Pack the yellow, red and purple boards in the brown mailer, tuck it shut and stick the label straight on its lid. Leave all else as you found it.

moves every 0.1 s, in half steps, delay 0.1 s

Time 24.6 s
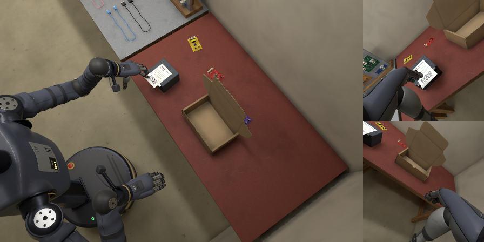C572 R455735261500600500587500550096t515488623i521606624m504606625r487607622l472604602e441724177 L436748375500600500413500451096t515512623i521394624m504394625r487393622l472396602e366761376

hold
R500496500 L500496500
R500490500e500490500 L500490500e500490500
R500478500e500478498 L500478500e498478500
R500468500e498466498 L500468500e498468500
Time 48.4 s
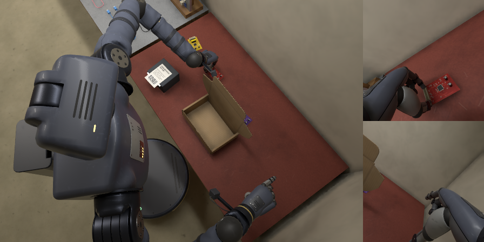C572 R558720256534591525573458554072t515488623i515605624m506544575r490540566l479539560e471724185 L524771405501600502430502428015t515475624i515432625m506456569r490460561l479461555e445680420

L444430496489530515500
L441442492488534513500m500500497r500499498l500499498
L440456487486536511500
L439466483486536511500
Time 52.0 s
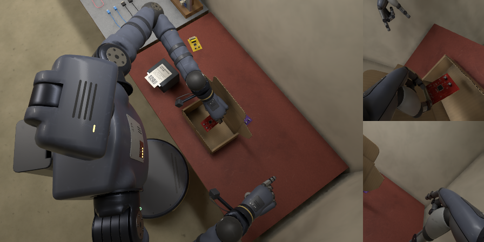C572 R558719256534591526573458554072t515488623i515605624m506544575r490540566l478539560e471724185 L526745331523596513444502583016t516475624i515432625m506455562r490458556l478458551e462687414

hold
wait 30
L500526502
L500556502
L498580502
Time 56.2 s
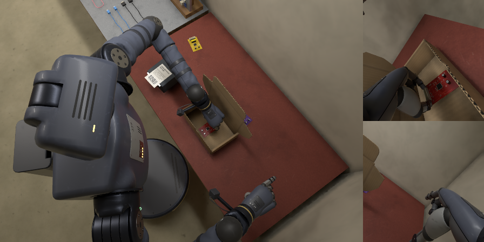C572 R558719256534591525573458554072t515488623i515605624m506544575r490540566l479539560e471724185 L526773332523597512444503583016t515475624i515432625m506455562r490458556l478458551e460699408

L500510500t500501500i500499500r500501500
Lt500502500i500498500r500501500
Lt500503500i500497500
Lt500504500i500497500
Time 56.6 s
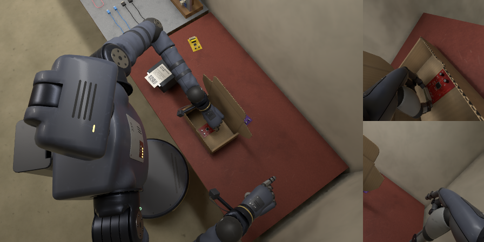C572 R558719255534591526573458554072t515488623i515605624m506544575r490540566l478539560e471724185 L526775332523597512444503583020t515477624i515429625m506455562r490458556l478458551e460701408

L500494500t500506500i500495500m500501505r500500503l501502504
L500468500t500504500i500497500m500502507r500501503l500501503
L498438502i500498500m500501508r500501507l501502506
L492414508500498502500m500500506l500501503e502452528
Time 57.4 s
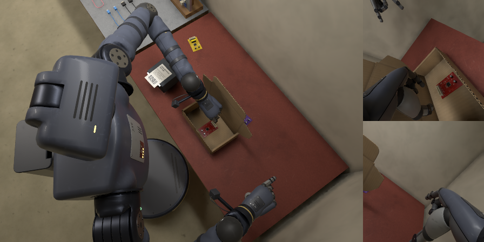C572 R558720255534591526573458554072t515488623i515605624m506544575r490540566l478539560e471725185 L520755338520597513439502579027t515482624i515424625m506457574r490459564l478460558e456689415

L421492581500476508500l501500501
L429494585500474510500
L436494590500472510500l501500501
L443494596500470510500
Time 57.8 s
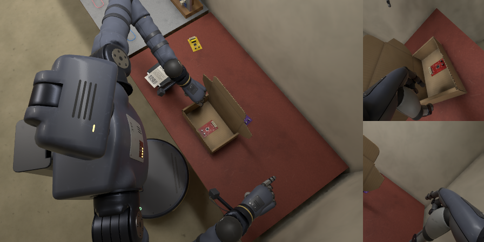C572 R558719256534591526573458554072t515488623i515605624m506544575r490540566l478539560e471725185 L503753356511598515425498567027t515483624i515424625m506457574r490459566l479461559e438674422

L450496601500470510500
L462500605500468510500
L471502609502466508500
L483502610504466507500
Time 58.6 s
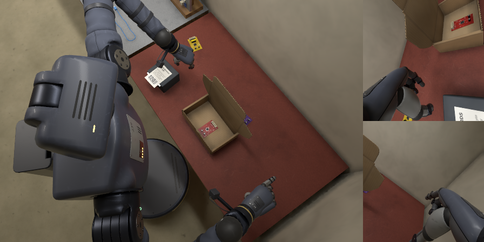C572 R558719255534591526573458554072t515488623i515605624m506544575r490540566l479539560e471725185 L492753401491598519404487523028t515483624i515423625m506457574r490459566l479461559e421646421

L524510609508462500500
L527512605508462498500
L526514599509464496500
L522514581509472496500
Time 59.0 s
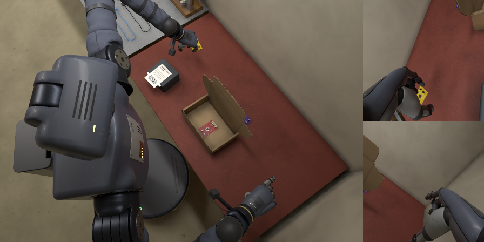C572 R558719256534591526573458554072t515488623i515605624m506544575r490540566l479539560e471725185 L496756424486597520401486495029t515484624i515423625m506457574r490459566l479461559e423648422

L515514560507480496500t500501500i500499500
L510512545505484495500
L507514541505486493500
L509524559506482490500
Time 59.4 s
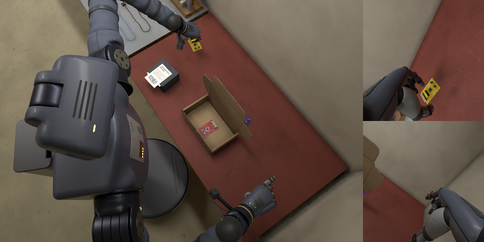C572 R558719256534591526573458554072t515488623i515605624m506544575r490540566l479539560e471725185 L499759437486597522403490479030t515484624i515422625m506457574r490459566l479461559e425653423

L511536579507478486500
L509540580507480486500
L508534564506484489500
L503520534503490493500
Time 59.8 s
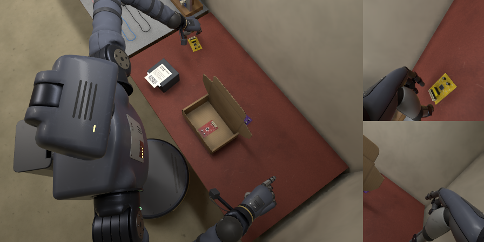C572 R558719256534591525573458554072t515488623i515605624m506544575r490540566l479539560e471725185 L501766452491597524406500465030t515485624i515422625m506457574r490459566l479461559e428660423

L500506510
hold
hold
hold
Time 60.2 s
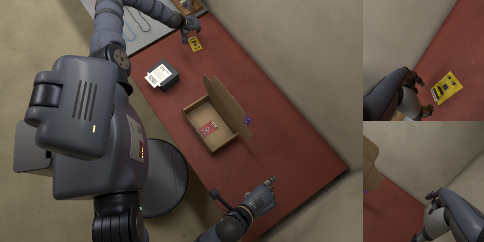C572 R558719255534591526573458554072t515488623i515605624m506544575r490540566l478539560e471725185 L502768455492597524407502462030t515485624i515422625m506457574r490459566l479461559e430663423

hold
hold
hold
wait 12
L500518500
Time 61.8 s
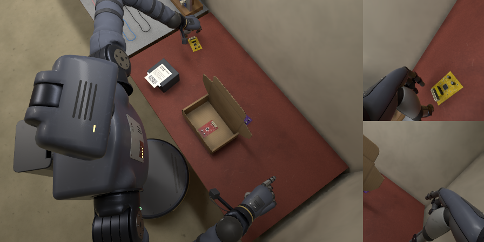C572 R558719256534591526573458554072t515488623i515605624m506544575r490540566l479539560e471725185 L502768455492597525407502462030t515485624i515422625m506457574r490459566l479461559e430663423

L502534500
L502540498
L500534500502500500500t500495500i500504500
L500522500i500505500
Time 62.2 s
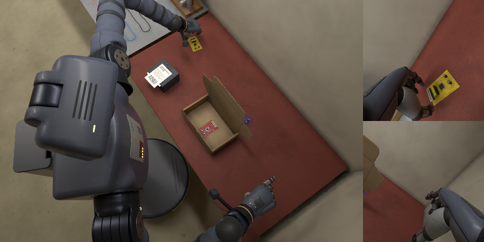C572 R558719256534591526573458554072t515488623i515605624m506544575r490540566l478539560e471725185 L502773455492597524407502462030t515485624i515422625m506457574r490459566l479461559e432667423

L500508500t500495500i500505500
Lt500496500i500505500
Lt500496500i500505500
Lt500496500i500505500
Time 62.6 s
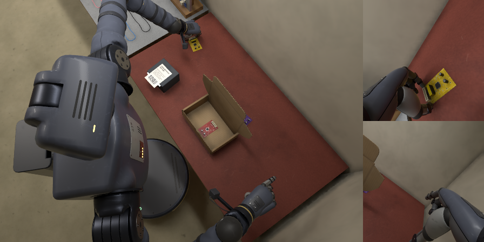C572 R558719256534591526573458554072t515488623i515605624m506544575r490540566l478539560e471725185 L502776455492596525407502462022t515479624i515427625m506457574r490459566l479461559e432669423

Lt500496500i500505500
Lt500499500i500502500
Lt501489497i502511497m500500499r500500499l500500499
Lt502479494i503521493m500500497r500500497l500500497
Lt502472491i504527490
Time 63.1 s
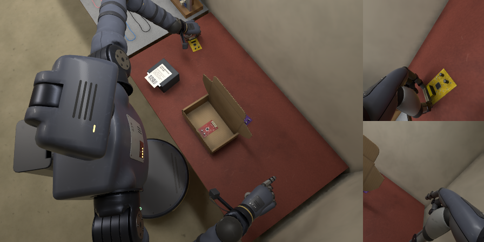C572 R558719256534591526573458554072t515488623i515605624m506544575r490540566l478539560e471725185 L502776455492596525407502462017t515476624i515431626m506457574r490459566l479461559e432669423

Lm500500497r500500497
L500496500t502472491i504526491m500500497r500500497l501499498
L500476498t503472491m500500497l501499498
L499452494498504500500m500500497r500500497l501499498
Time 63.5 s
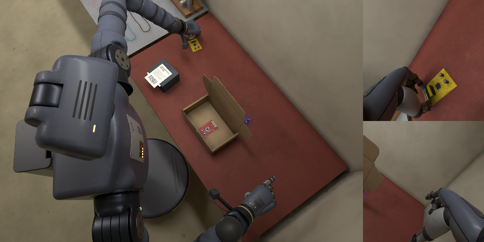C572 R558719256534591526573458554072t515488623i515605624m506544575r490540566l479539560e471725185 L502776455492596525407502462016t515475624i515433625m507456570r490459562l479460556e432669423

L494442473495512507500m500500497l500500498
L488446445493522514500m500500497r500499497l500500498
L484454428490528519500
L481458422487528517500i505527490m500500497r500499498l500499498
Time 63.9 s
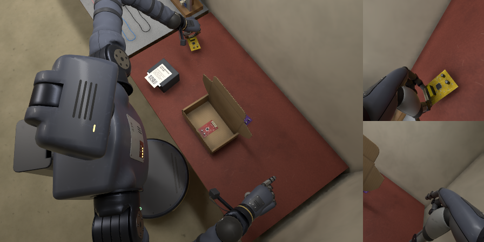C572 R558719256534591525573458554072t515488623i515605624m506544575r490540566l479539560e471725185 L500765449489597523405497470015t515475624i515432625m507456566r490459559l479460553e428660423

L480460416487530517500
L476462411487530517500e478464495
L475464405485530516500m500499499r500499499
L477464403484530512500
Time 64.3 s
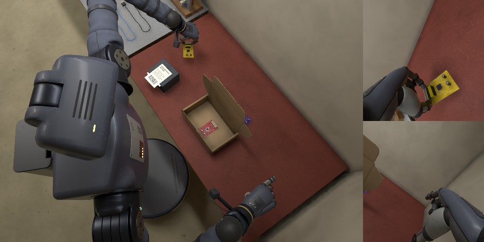C572 R558719256534591525573458554072t515488623i515605624m506544575r490540566l479539560e471724185 L496757432482597519402483492015t515475624i517432625m507456563r490458557l478459551e423650422

L476468401484532512500
L478472398486532509500
L479476396485530507500
L481480396485530507500
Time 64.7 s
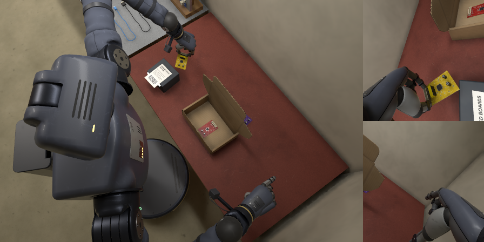C572 R558720256534591525573458554072t515488623i515605624m506544575r490540566l479539560e471724185 L491750411478597513404476517016t514475624i517432625m507455563r490458556l478459551e420644421

L483486395485530505500t505472490r499499499
L489490394484532501500
L497498392485532497500
L506504394487532495500
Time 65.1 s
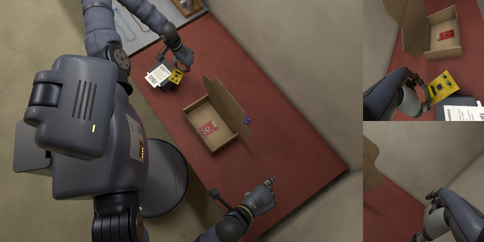C572 R558719255534591526573458554072t515488623i515605624m506544575r490540566l479539560e471724185 L487746388477597508412476540016t515475624i517432625m507455563r490457556l478459551e421644421

L515510402490532490500
L522514413491530488500
L523514436495522489500
L519510457498514492500
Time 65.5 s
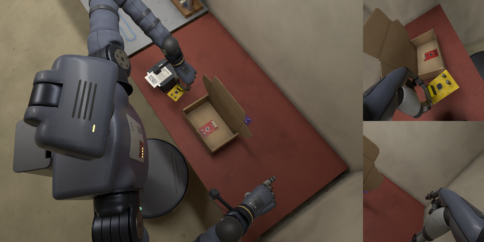C572 R558719256534591525573458554072t515488623i515605624m506544575r490540566l479539560e471724185 L490748367485599505423485561016t516475624i517432625m507455563r489457556l478459551e427655423

L521508467498512492500
L529510463499514488500
L543512454502518481500
L560512446503522477500
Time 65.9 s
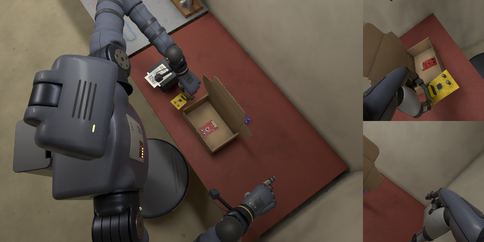C572 R558719256534591525573458554072t515488623i515605624m506544575r490540566l479539560e471724185 L496751359493600506429491570016t516475624i517432625m507455563r489457556l478459551e432665423

L570504446506524472500
L571496450510522471500
L562488458509516476500
L550486468508512480500e538536486
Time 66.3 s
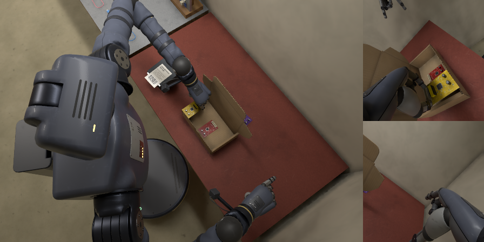C572 R558720256534591525573458554072t515488623i515605624m506544575r490540566l479539560e471724185 L510752348513599510440499580016t516475624i517432625m507455563r489457556l478459551e441680420

L531490483505506487500t504473491e523516493
hold
hold
hold
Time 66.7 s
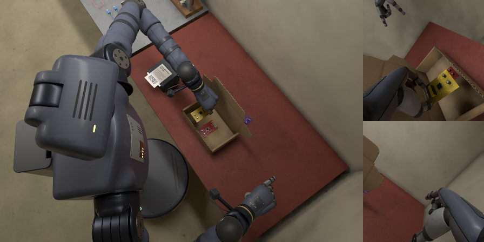C572 R558719255534591526573458554072t515488623i515605624m506544575r490540566l479539560e471724185 L518750343523596513445502583016t517475624i517432625m507455563r489457556l478459551e446685418

hold
hold
hold
hold
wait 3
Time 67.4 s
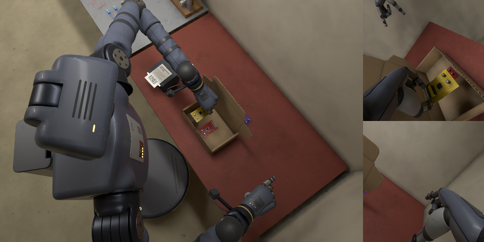C572 R558719256534591526573458554072t515488623i515605624m506544575r490540566l479539560e471724185 L518750344523596513445502583016t517475624i517432625m507455563r489457556l478459551e446685418

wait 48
L500504500
L500524500
L500548500
L500572498
L500584500
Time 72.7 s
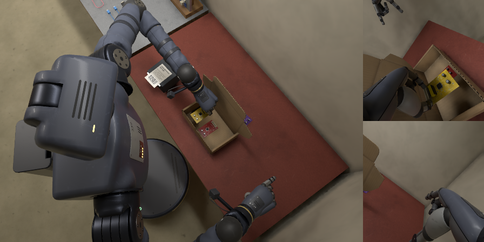C572 R558719255534591526573458554072t515488623i515605624m506544575r490540566l479539560e471724185 L518755344523597513445502583016t517475624i517432625m507455563r489457556l478459551e446687417

L500576500
L500558500
L500544500
L500532500t503479494i501521493
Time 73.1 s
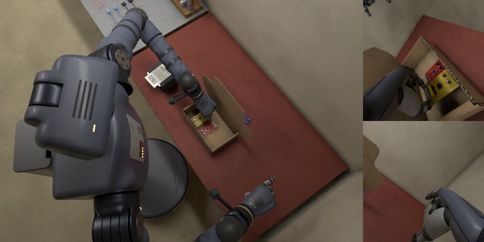C572 R558719256534591525573458554072t515488623i515605624m506544575r490540566l479539560e471724185 L518771344523597513445502583016t517475624i517432625m507455563r489457556l478459551e446695414

L500520500t501493498i500507498
Lt500501500i501499500
L500502500t499502500i501498500
Lt499503500i501497500
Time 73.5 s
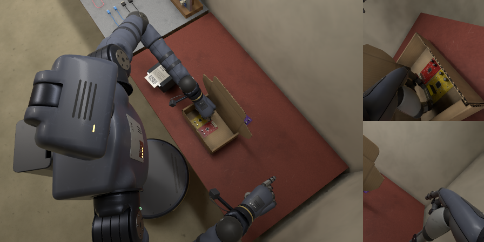C572 R558719256534591526573458554072t515488623i515605624m506544575r490540566l479539560e471724185 L518775344523596513445502583018t518476624i516431625m507455563r489457556l478459551e446697413

Lt499504500i500497500
L500494500t499506500i500493500m500501505r500502504l500501502
L500470500t498504500i498494500m500502507r500501503l501502505
L500440500i498498500m500501509r500502507l500501504
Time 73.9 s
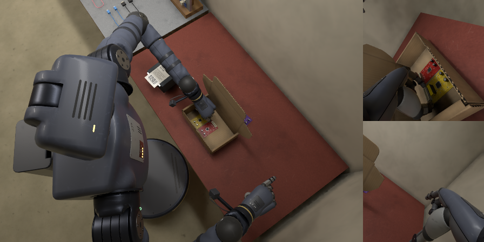C572 R558720256534591526573458554072t515488623i515605624m506544575r490540566l479539560e471724185 L518775344523597513445502583024t517481624i517427625m507456564r490458557l478459552e446697413

L495414505r500500504
L488402511500500502500t499500500m499499504r500500504l500500502
L470408529503502505500r500500502
L449422548504504509500m500500502r500501503l501501504
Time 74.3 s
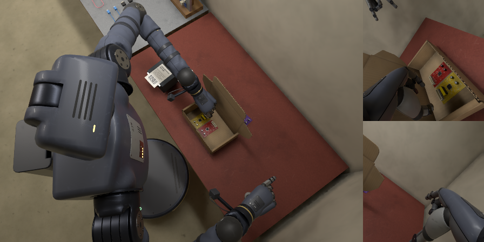C572 R558720255534591526573458554072t515488623i515605624m506544575r490540566l479539560e471724185 L517759345523597513445502583027t515483624i515424625m506457573r490459563l478460556e445688417

L444430563505504511500t500494499i500506499m500500501l501501502
L449430568505502511500t500497500i500502500l501500502
L463428574505500511500t501493499i501507499m500500499l501500500
L476426577503500514500t500499501i500501501m500500501l500500501
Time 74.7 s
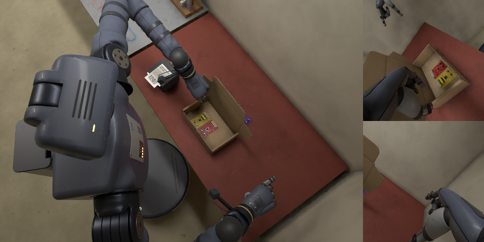C572 R558719256534591526573458554072t515488623i515605624m506544575r490540566l479539560e471724185 L506743357516597516447495584022t515479624i515428625m506457574r490460566l479461559e434667423

L495426579500500516500t500496500i500504500m500499500l500501500
L511426577498498517500t501488498i501512498m500500498r500500497l500500498
L531438565495496515500t500501500i499500500m500499500r501500500l501500500
L542454550493496514500t499503501i499498501m500500501r500500501l500500501
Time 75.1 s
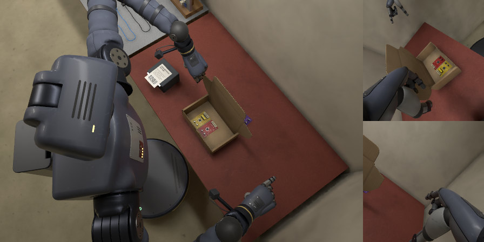C572 R558719255534591526573458554072t515488623i515605624m506544575r490540566l479539560e471724185 L503727373506598517447489584014t516474624i516433625m506456573r490460565l479461559e424651422

L541474530492496512500t499505501
L536490517494496510500i500499500
L550506503490494510500
L572518494487492513500t500499500i500502500
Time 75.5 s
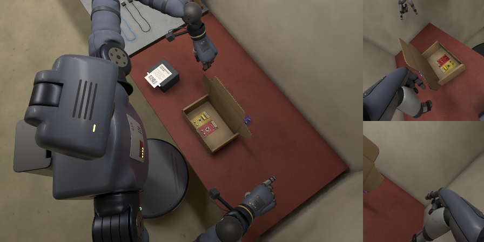C572 R558720256534591525573458554072t515488623i515605624m506544575r490540566l478539560e471724185 L511720380497599511446489583017t515476624i515431626m506456574r490460566l478461560e429656423

L586538481483492516500t500494499i500506499m500500499r500500499l501499499
L587554469483492514500t500498500i500501500m500501500r501500500l501500500
L581566458482492512500t500494499i500506499m500500499r500500499l500500499e589572474
L572570454484492510500t500501501i500498501m500500501r500500501l500500501
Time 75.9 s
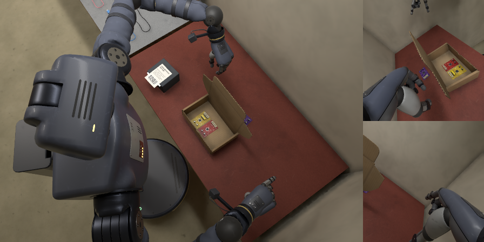C572 R558720256534591525573458554072t515488623i515605624m506544575r490540566l479539560e471724185 L527728376486599499442493581011t515472624i515435625m506456574r490460566l479461559e447674421

L563574449484492510500i500498500
L558578446483492508500
L555580445485492505500
L554582445485494505500
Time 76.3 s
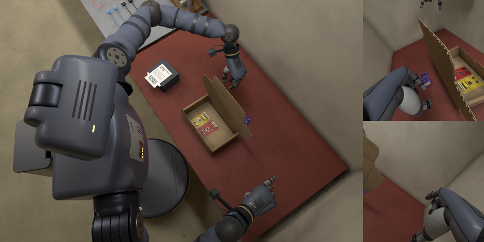C572 R558719255534591525573458554072t515488623i515605624m506544575r490540566l479539560e471724185 L541743365479597485438499578013t515473625i516434625m506456575r490460567l479461560e463688413

L549582444485494505500l500500499
L545580445485494505500r500500499
L537570453489494505500
L529554465493494504500
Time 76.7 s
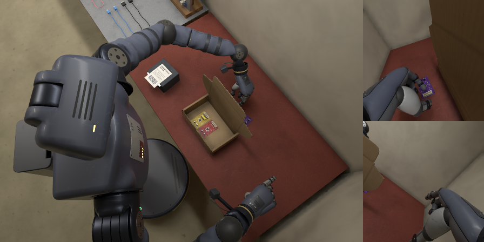C572 R558719255534591525573458554072t515488623i515605624m506544575r490540566l479539560e471724185 L552760353475593473435504576013t515473625i516433625m506456575r490460566l478461560e475700401

L516530480496496501500
hold
hold
hold
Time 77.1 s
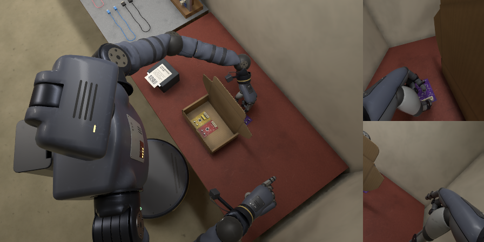C572 R558720255534591526573458554072t515488623i515605624m506544575r490540566l479539560e471724185 L556768347473591468433506574013t515473625i516433625m506456575r490460566l478461559e480705394

hold
hold
hold
hold
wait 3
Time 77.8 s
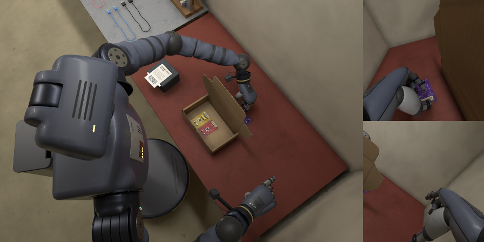C572 R558719256534591526573458554072t515488623i515605624m506544575r490540566l479539560e471724185 L556768348474591469433506574013t515473625i516433625m506456575r490460566l478461559e479704394

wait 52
L502518502
L503536503e511508485
L500542502
L502536502t500495499i500503500
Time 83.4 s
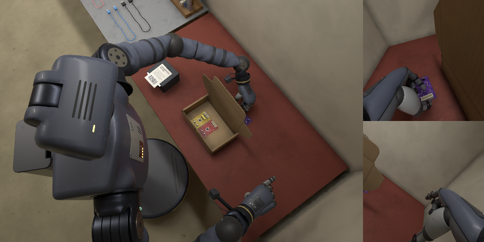C572 R558720255534591526573458554072t515488623i515605624m506544575r490540566l479539560e471724185 L556772348474591468433506574013t515473625i516433625m506456575r490460566l478461559e480705393

L500524500t500494499i500504500
L500510498t500495500
L498502500500500500500t500497500i500504500
Lt500497500i500504500
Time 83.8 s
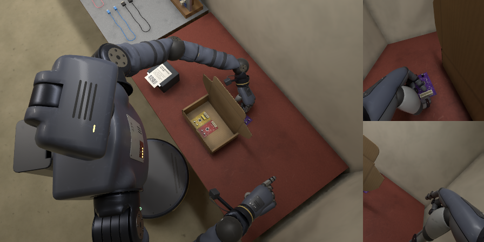C572 R558719255534591526573458554072t515488623i515605624m506544575r490540566l479539560e471724185 L556776348474591468432506574006t515468624i516437625m506456575r490460566l478461559e482707390

L500502500t500496500i500504500
Li500504500
Lt499496500i500504500
Lt499496500i500504500
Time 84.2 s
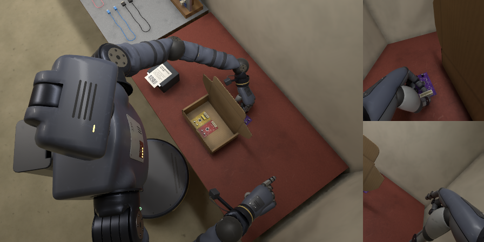C572 R558719256534591526573458554072t515488623i515605624m506544575r490540566l479539560e471724185 L556776348474591468433506574001t516465624i516441625m506456575r490460566l478461559e482707390

Lt499495500i500502500
Lt500494498i501506498m500500499
Lt501484493i503516493m500500497r500499498l501500498
L500500500t502475488i505525488r500500497
L500482500t501480492i503519492m500500497r500500497l501499497
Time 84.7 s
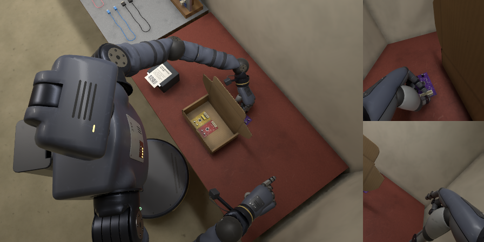C572 R558719256534591526573458554072t515488623i515605624m506544575r490540566l479539560e471724185 L556776348474591468433506574000t516463624i516444625m506456574r490460565l479461559e482707390

L500462500t501489496i502511496m500500497r500500497
L500452500t501489496m500500497r500500497l501500498
L500454500m500500497r500500497l500500498
L500470500m500500497r500500497l500500498
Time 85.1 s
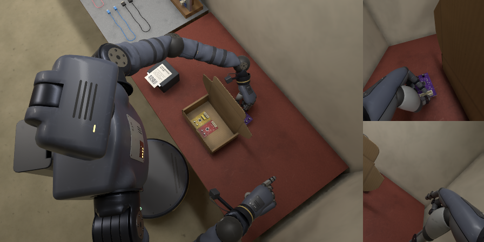C572 R558719256534591526573458554072t515488623i515605624m506544575r490540566l479539560e471724185 L556770348474591468433506574000t516463624i516444625m506456570r490460562l479460556e480705393

hold
Lm500500497r500499497l500499498
hold
Lm500500497l500499498
hold
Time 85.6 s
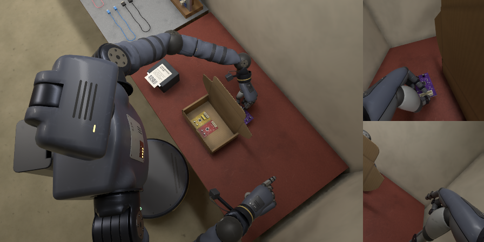C572 R558719256534591526573458554072t515488623i515605624m506544575r490540566l479539560e471724185 L556767348474591468433506574000t516463624i516444625m507456565r490459557l479459552e480704395

Lm500499498r499499499l500499499
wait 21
Lt502488496r500499499
hold
hold
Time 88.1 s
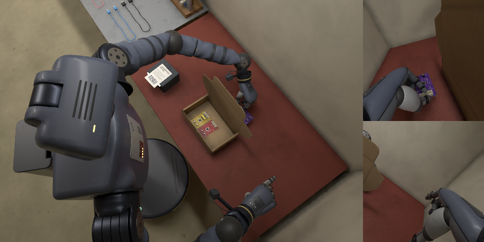C572 R558719256534591526573458554072t515488623i515605624m506544575r490540566l478539560e471724185 L556767348474591468433506574000t516463624i516444625m507455563r490458556l478458551e480704395

hold
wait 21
L507472492500496500500
L513448487502492498500
L515442484502490498500e498474521
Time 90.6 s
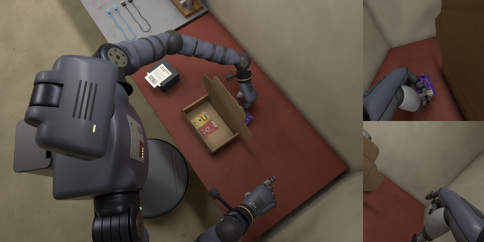C572 R558720256534591525573458554072t515488623i515605624m506544575r490540566l479539560e471724185 L557765348474591468432506573000t516463624i516444625m507455563r490457556l478458551e480703395

L509452486500490500500
L509458486500490500500
L511458485500490500500
L516438478500486498500
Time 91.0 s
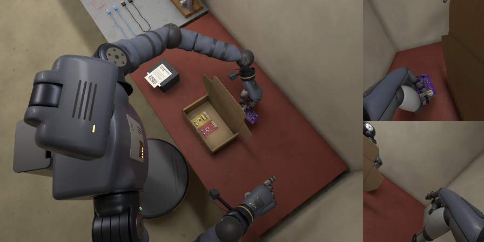C572 R558719255534591526573458554072t515488623i515605624m506544575r490540566l479539560e471724185 L559754344477592467427506568000t516463624i516444625m507455563r490457556l478458551e479699399

L517416468502482498500
L518404459502476498500
L516402453502474500500t502487495i502513495
L515402446502472500500t502484494i502515494e521456510
